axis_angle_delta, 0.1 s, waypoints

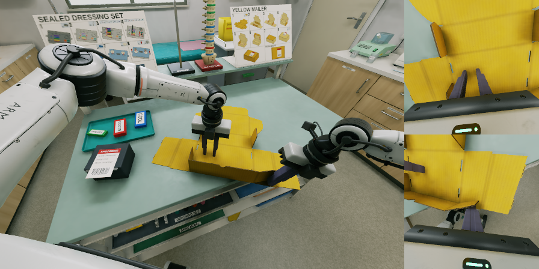R 432 -165 29, 0 31 -95, 1 -95 -31, 0. L 521 66 15, 0 0 -100, 1 -100 0, 28. Base. Camera 146 17 501, 68 15 -71, 21 -98 0

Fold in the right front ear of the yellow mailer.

right position: 3.0 2.2 -0.1; rotation: -0.95 0.14 -0.29 0.7; gripper: 0.0
left position: 0.0 0.0 -1.6; rotation: -0.99 -0.16 -0.03 0.7
base: 0.0 0.0 0.0
